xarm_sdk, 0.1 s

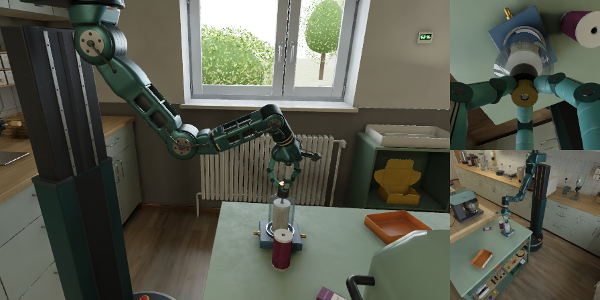R 557 210 217, -1 0 -100, -64 -77 1, 23, tips 0 -20 151, 17 10 152, -17 10 152. Base. Camera 680 -601 640, -35 87 -35, 93 38 0
arm.set_servo_cartesian([556.6, 210.2, 217.0, 179.4, 0.6, -39.9])
arm.set_gripper_position(131)
arm.move_thumb(0.0, -19.9, 151.5)
arm.move_index(17.2, 9.9, 151.7)
arm.move_middle(-16.6, 9.6, 151.8)
base.move(0.0, 0.0, 0.0)

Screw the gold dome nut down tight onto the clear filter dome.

arm.set_servo_cartesian([556.7, 210.4, 214.9, 179.9, 0.4, -53.3])
arm.set_gripper_position(44)
arm.move_thumb(0.0, -8.4, 146.5)
arm.move_index(1.7, 1.5, 143.7)
arm.move_middle(-1.1, 0.1, 142.8)
base.move(-0.2, 0.0, 0.0)
